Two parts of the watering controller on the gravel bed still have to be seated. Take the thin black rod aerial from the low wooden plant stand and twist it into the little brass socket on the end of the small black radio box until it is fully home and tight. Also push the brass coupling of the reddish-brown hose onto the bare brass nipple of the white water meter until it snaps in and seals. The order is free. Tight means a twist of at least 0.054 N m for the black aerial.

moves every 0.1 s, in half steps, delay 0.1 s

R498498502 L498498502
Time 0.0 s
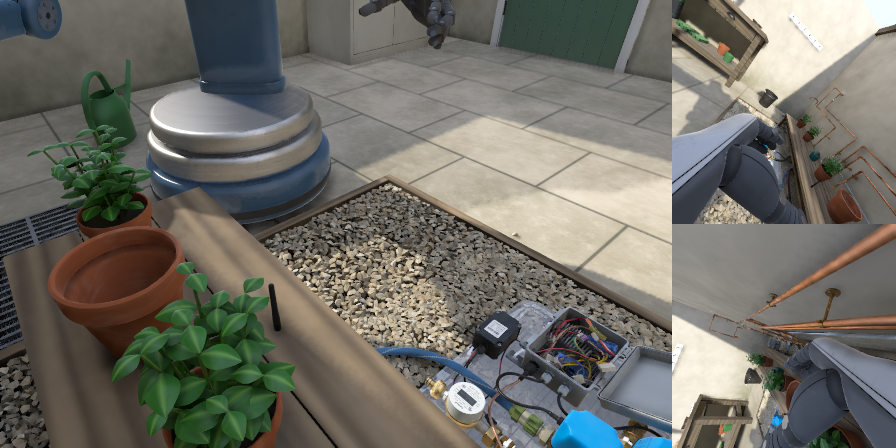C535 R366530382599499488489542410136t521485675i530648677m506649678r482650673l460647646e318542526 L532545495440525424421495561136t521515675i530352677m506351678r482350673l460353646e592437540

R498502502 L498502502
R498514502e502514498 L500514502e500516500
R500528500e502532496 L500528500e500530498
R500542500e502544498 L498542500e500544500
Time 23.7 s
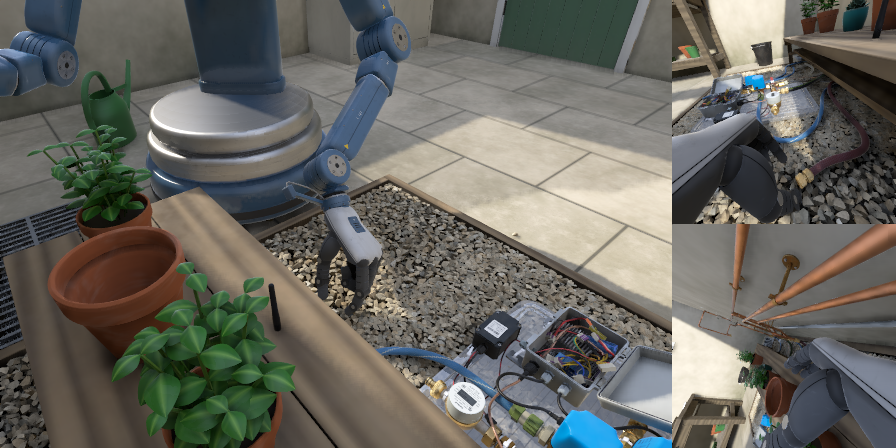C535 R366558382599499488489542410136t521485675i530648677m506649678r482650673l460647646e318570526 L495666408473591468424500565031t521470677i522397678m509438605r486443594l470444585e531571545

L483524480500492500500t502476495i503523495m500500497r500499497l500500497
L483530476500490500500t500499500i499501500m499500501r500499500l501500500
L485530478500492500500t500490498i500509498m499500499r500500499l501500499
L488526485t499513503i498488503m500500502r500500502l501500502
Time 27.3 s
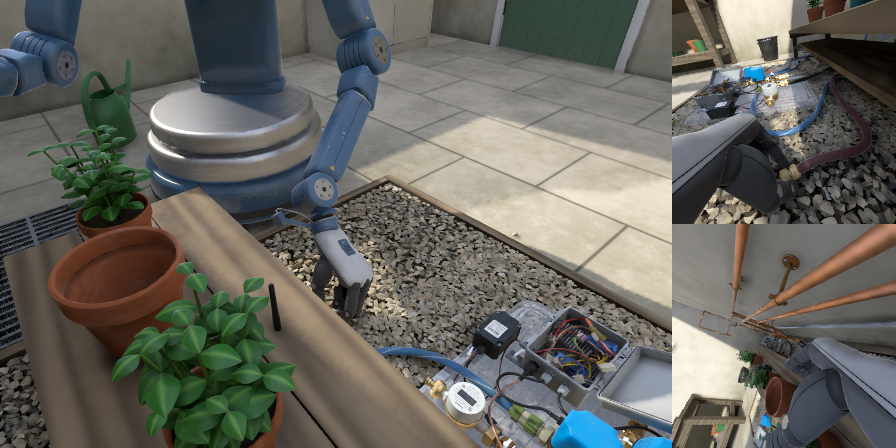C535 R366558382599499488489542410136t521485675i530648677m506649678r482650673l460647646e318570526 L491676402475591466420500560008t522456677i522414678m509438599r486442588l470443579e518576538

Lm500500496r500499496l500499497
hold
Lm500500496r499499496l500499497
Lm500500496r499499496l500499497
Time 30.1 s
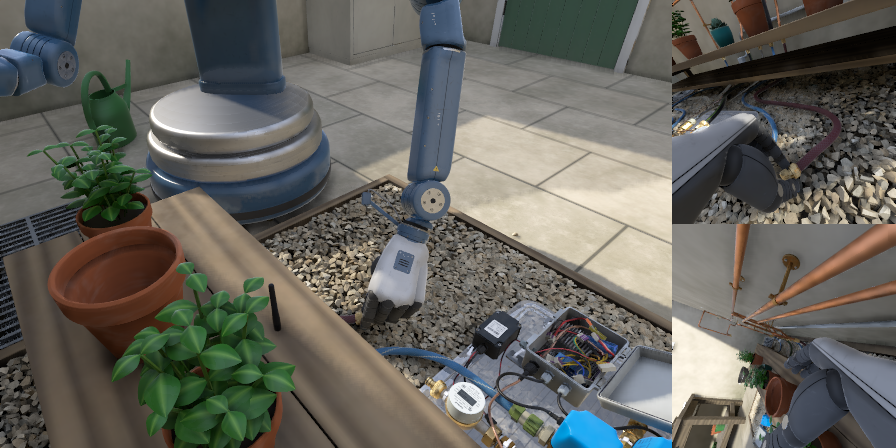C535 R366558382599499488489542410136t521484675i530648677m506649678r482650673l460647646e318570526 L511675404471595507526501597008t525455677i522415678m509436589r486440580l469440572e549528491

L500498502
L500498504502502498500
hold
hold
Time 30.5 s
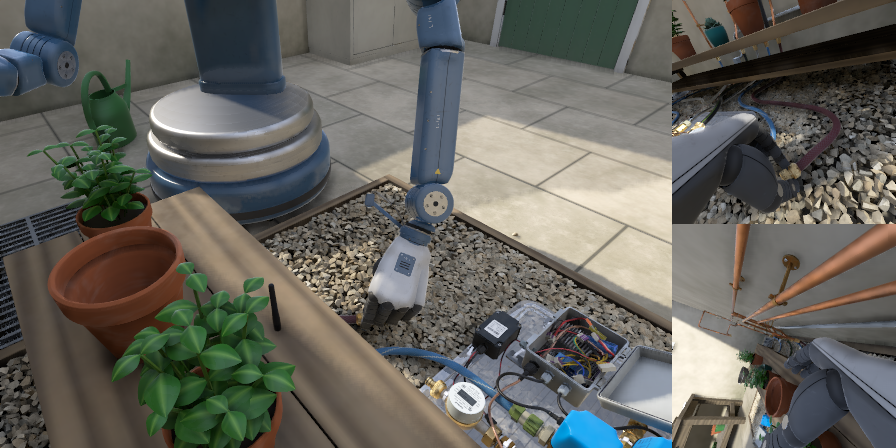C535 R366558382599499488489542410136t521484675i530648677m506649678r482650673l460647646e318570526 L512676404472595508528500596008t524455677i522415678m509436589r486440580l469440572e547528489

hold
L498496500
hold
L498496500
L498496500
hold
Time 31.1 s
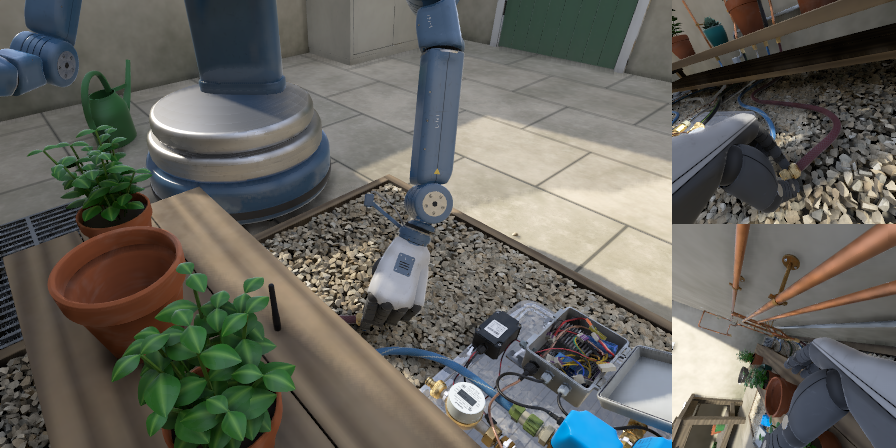C535 R366558382599499488489542410136t521484675i530648677m506649678r482650673l460647646e318570526 L511676404472596508528500596008t524455677i522415678m509436589r486440580l469440572e546528488

hold
Lt495477492i504524491
Lt498489497i502512497
L498498502t501500500i500501500
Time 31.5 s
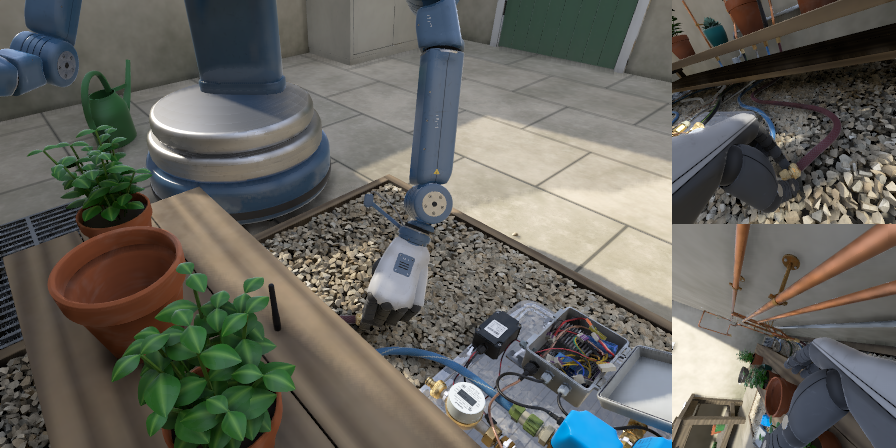C535 R366558382599499488489542410136t521485675i530648677m506649678r482650673l460647646e318570526 L511676404472596508528500596008t524455677i522415678m509436589r486440580l469440572e546528488

Lt500501500i500499500
hold
L498496500499498492500t498500499i500500499
L496496500498496484500t499500499i500500499
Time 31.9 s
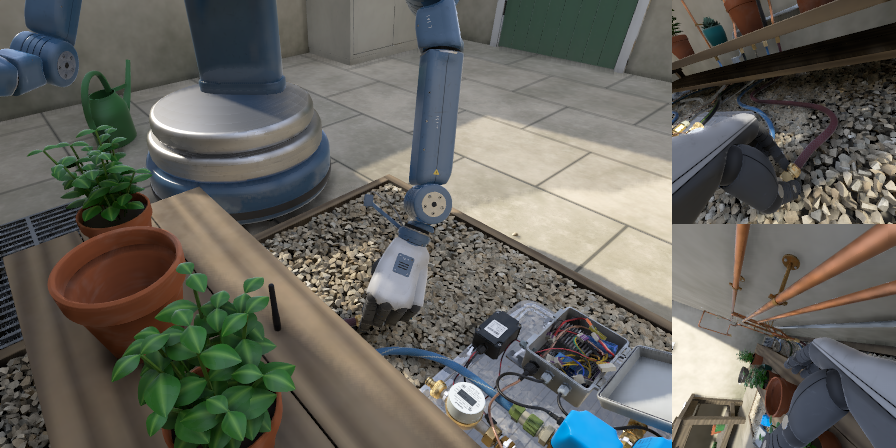C535 R366558382599499488489542410136t521484675i530648677m506649678r482650673l460647646e318570526 L511676404472596508528500596013t525458677i522412679m509436589r486440580l469440572e546528488

L490494501499494476500t498503499i499495499m500500502r500501501l500501501
L488494503498494470500t497504500i499493500m500501507r500500505l501503504
L486496502500492466500t496504500i499493500m500501506r500502505l501504506
L488496501499492462500t498502500i500498500m500501510r500502510l500501506
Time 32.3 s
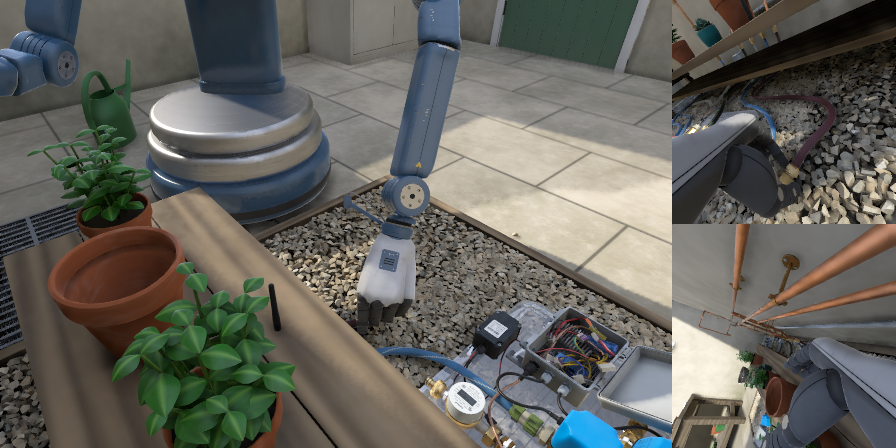C535 R366558382599499488489542410136t521485675i530648677m506649678r482650673l460647646e318570526 L510676404490599506523496597019t523462676i521406678m509437593r486440583l469442575e550527491

L486496502499492462500t499499500m499500506l500501504
L486496502497492462500m499499506r500501506
L486498500497492462500m500500503r500500503l501500502e466522482
L484498500499490460500m500500503r500500503l501500502
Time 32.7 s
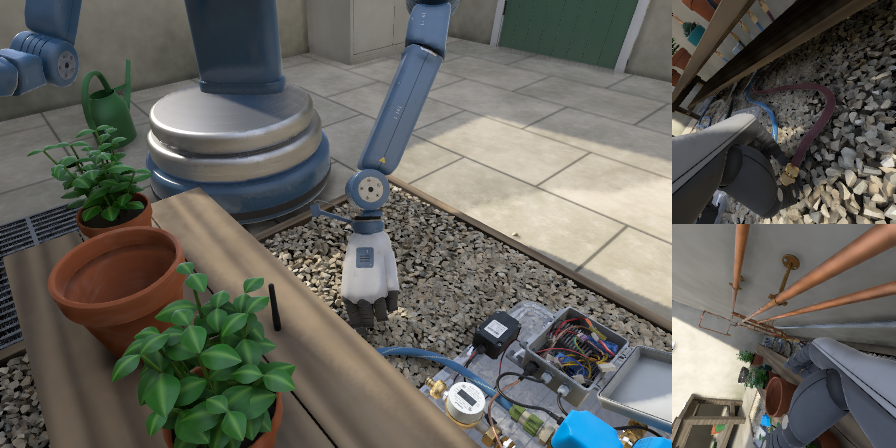C535 R366558382599499488489542410136t521484675i530648677m506649678r482650673l460647646e318570526 L509676404516598505515492599019t521462677i521404678m509438601r486443591l469444580e549531493

L484500500499490460500m500500503l501500502
L484500500499492460500m500500503l500500503
L486500500499492462500m500500503l500500502
L486502498499492462500l500500502
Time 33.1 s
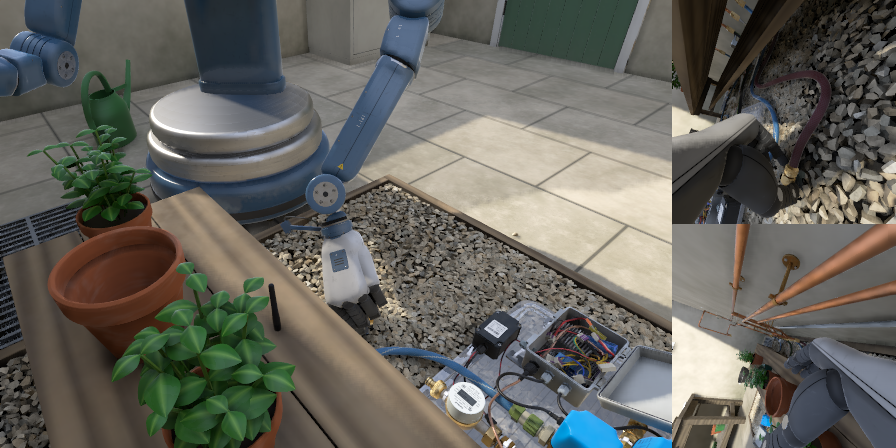C535 R366558382599499488489542410136t521484675i530648677m506649678r482650673l460647646e318570526 L508676404542590507505490599019t521461677i521405678m509438604r486443594l470444583e540535489

L488504499499492462500l501501501
L486502500499492462500i500501500e410534471
L490500499500494470500
L492498497499496478500
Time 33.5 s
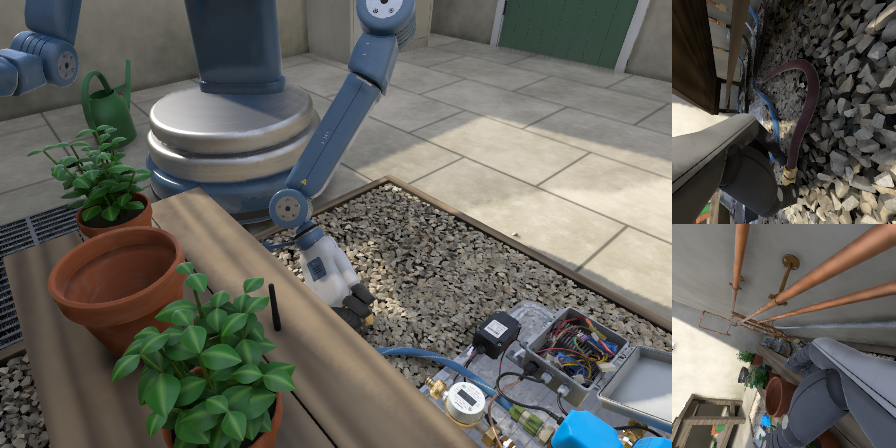C535 R366558382599499488489542410136t521484675i530648677m506649678r482650673l460647646e318570526 L507676404563577509496491600019t521462677i522405678m509438605r486443594l470445585e525542484

hold
L496500500499500494500
hold
L498498500
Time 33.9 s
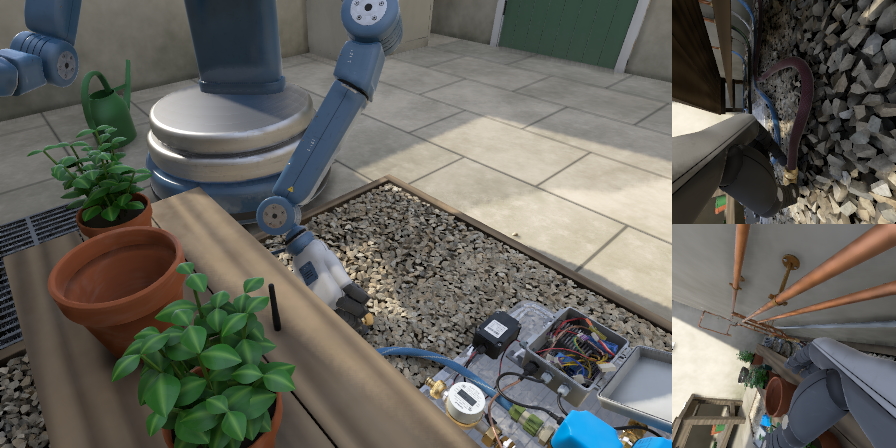C535 R366558382599499488489542410136t521484675i530648677m506649678r482650673l460647646e318570526 L507676404569572510494492599018t521462677i522405678m509438605r486443594l470445585e518545482

hold
hold
hold
L502498500
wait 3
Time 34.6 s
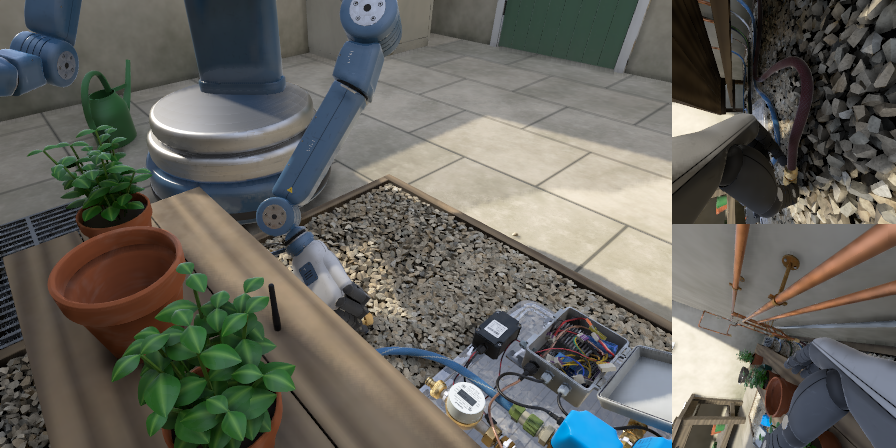C535 R366558382599499488489542410136t521484675i530648677m506649678r482650673l460647646e318570526 L507676404569572510494492599018t521462677i522405678m509438605r486443594l470445585e518545482

L498498500
L494498497498498496500
L489498495495498493500
L487500495495498493500
L494500497497498494500
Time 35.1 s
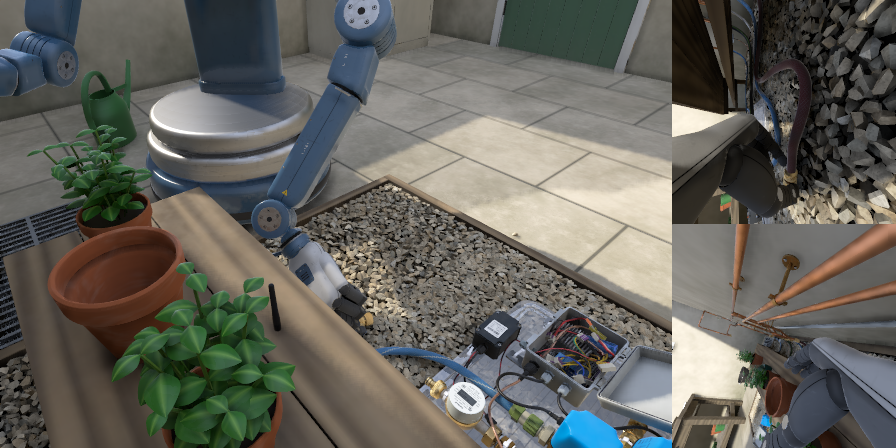C535 R366558382599499488489542410136t521484675i530648677m506649678r482650673l460647646e318570526 L505676403571570509493494600018t521462677i522405678m509438605r486443594l470445585e515546482

L496502498498500496500
L498502500
hold
hold
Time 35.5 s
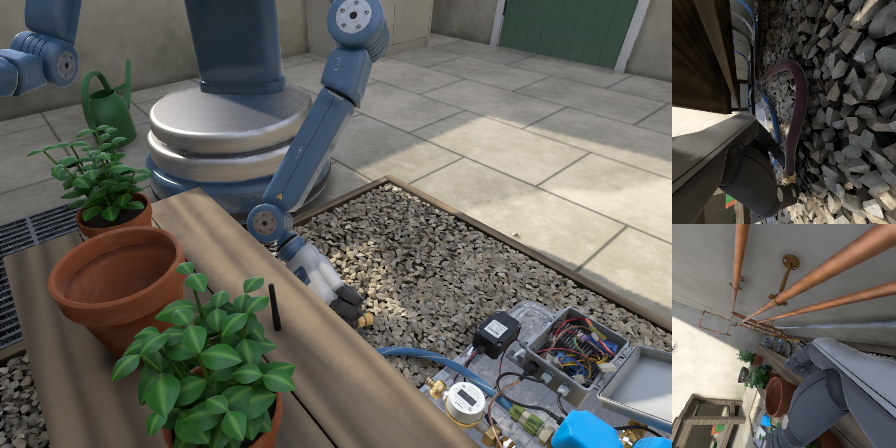C535 R366558382599499488489542410136t521484675i530648677m506649678r482650673l460647646e318570526 L505677403572568509493495600018t521462677i522405678m509438605r486443594l470445585e511548482

hold
Lt500497500i500503500
Lt500495500i500504500
Li500504500
Lt500496500i500504500
Lt500496500i500504500
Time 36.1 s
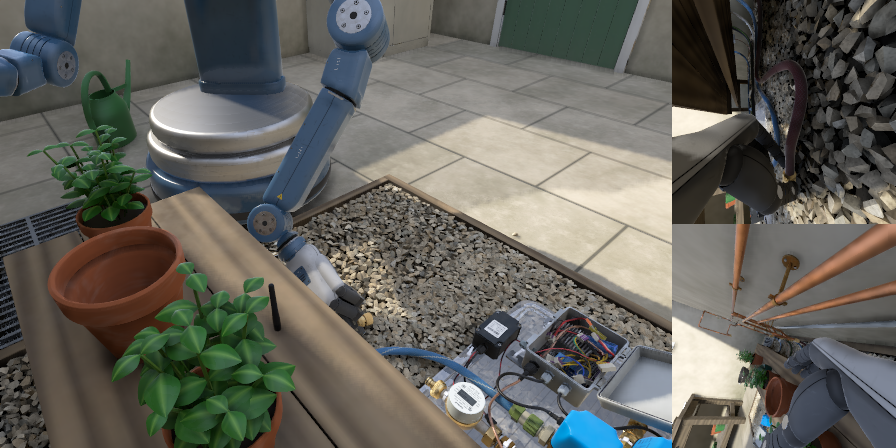C535 R366558382599499488489542410136t521484675i530648677m506649678r482650673l460647646e318570526 L505677403572568509493495600012t522457677i522409678m509438605r486443594l470445585e511548482

Lt500501500i500504500
Lt499500500i500501500
Lt502481494i503519494m500500498r500500498l500499498
Lt504460484i506536484m500501495r500500496l500500496
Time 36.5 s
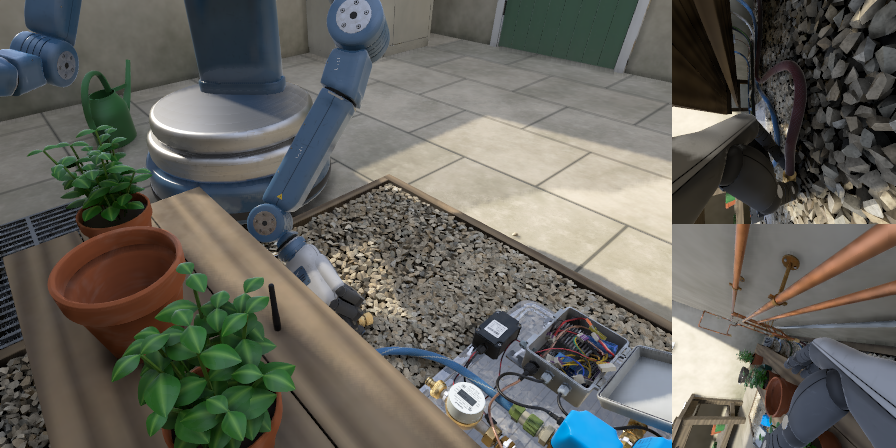C535 R366558382599499488489542410136t521484675i530648677m506649678r482650673l460647646e318570526 L505677403572568509493495600011t521457677i522411678m509438606r486443594l470445585e511548482

Lt507447474i510548474l501500496
Lt507450475i507548474m500500495r500500496l501499496
Li503548474m500500495r499500496l501499496
Lt510451476i508549474r499500496
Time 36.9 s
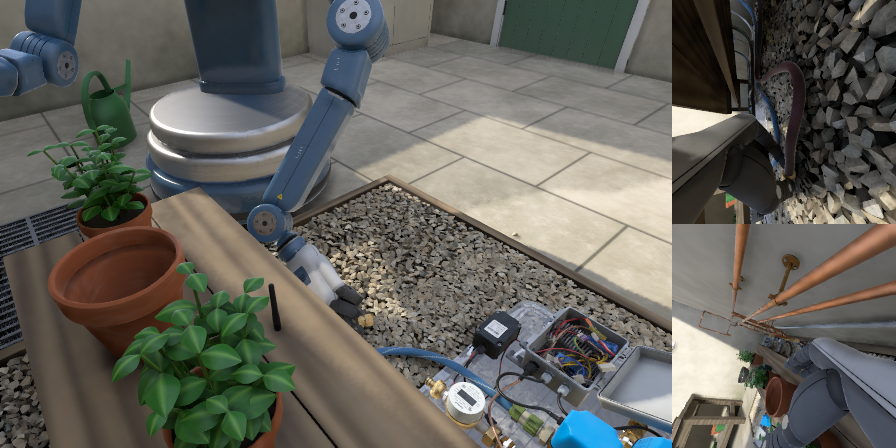C535 R366558382599499488489542410136t521485675i530648677m506649678r482650673l460647646e318570526 L505677403572568509492495600004t518452675i523413677m509439599r486443589l470444580e511548482

Lt510450476m500500496r500499496l500499497
Li509550474m500500496r500499496l500499497
hold
Lm500500496r500499496l500499497
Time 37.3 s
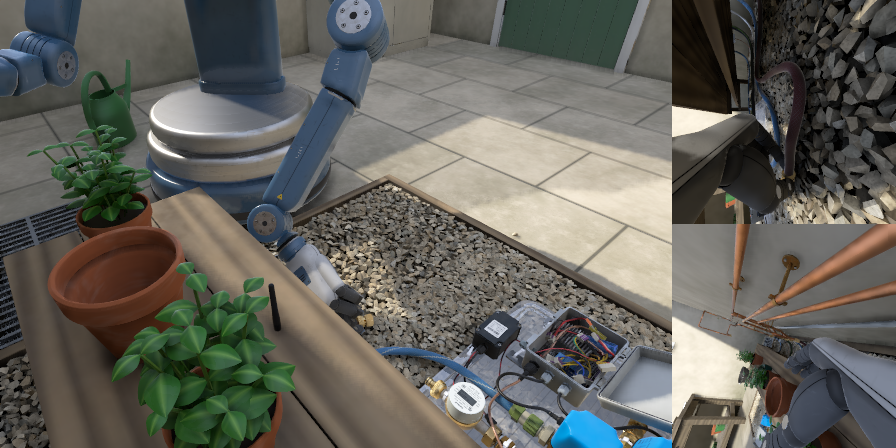C535 R366558382599499488489542410136t521484675i530648677m506649678r482650673l460647646e318570526 L505677403572568509492495600004t517451675i523413678m509438594r486442584l470442575e511548482

hold
Lm500499497l500499498
Lm500498498r499498498l500499499
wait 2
L506482499502508500500
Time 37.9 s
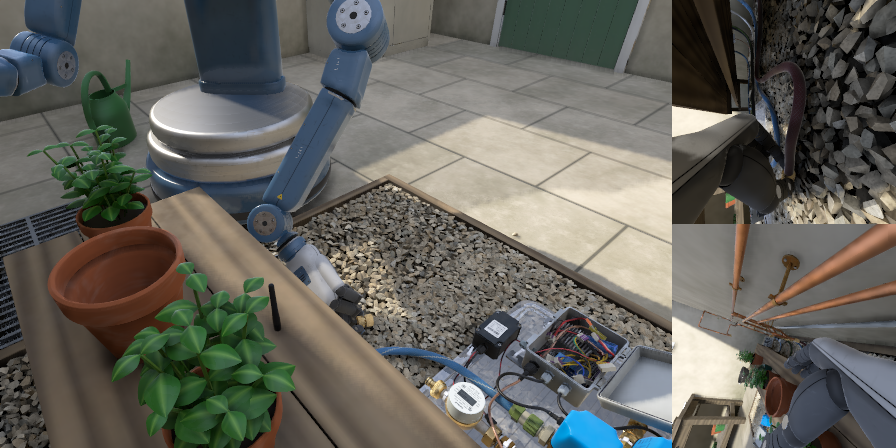C535 R366558382599499488489542410136t521485675i530648677m506649678r482650673l460647646e318570526 L505677403572568509492495600005t517451675i523413678m509437590r486440580l469441572e511548482

L512468497504518500500
L522452495504526500500
L526446495504532500500e578448497
L529448490506534499500
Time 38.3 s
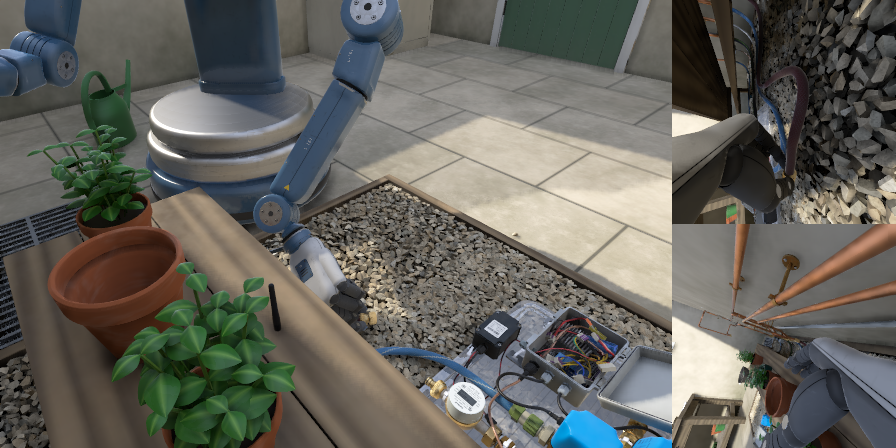C535 R366558382599499488489542410136t521485675i530648677m506649678r482650673l460647646e318570526 L507671402573568502504493600004t518450675i523413678m509436589r486440580l469441572e521543482

L524460485506536499500
L522476479506536499500t510451476i510552473r500499499
L519486476506538499500
L519490474506538499500
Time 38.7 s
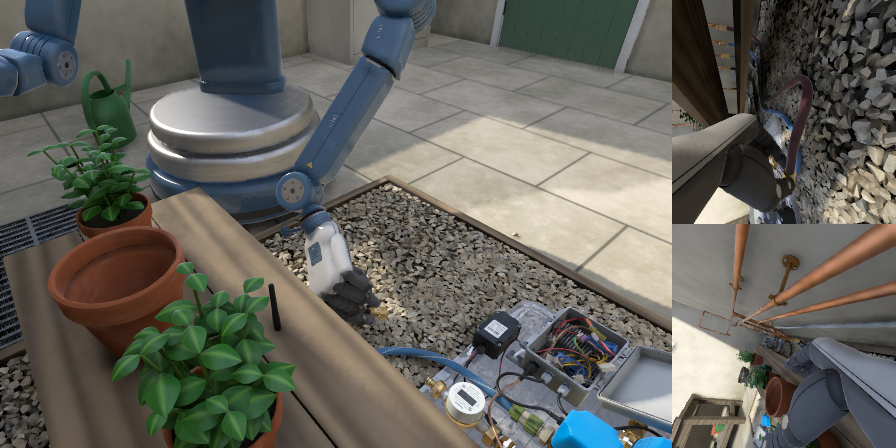C535 R366558382599499488489542410136t521484675i530648677m506649678r482650673l460647646e318570527 L512664398573567486528490595004t518449675i522412678m509436589r486440580l469441572e534533482

L519490474506536499500
L519492474506536499500e526470501
L519492474506538501500e524472497
L521490471504538502500e524474501
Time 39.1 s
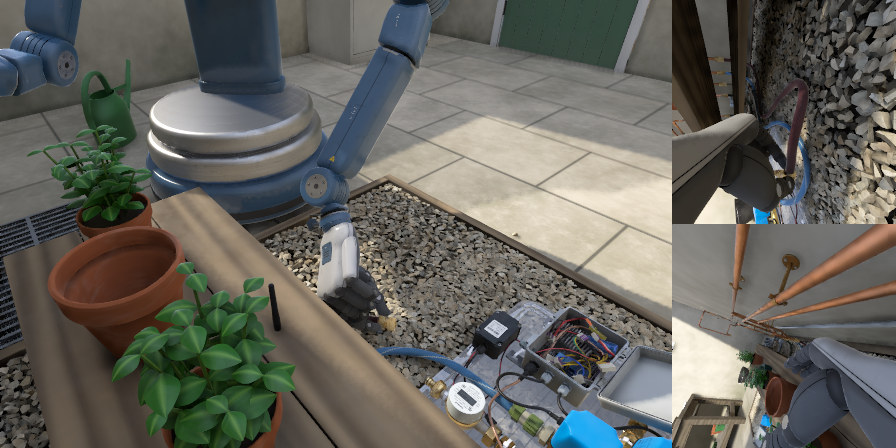C535 R366558382599499488489542410136t521485675i530648677m506649678r482650673l460647646e318570526 L516663391568567470552485584003t519448675i522411678m509436589r486439579l469441572e540527482

L523490473504538502500
L523490471506538501500
L525492471506538499500
L526496469506538499500
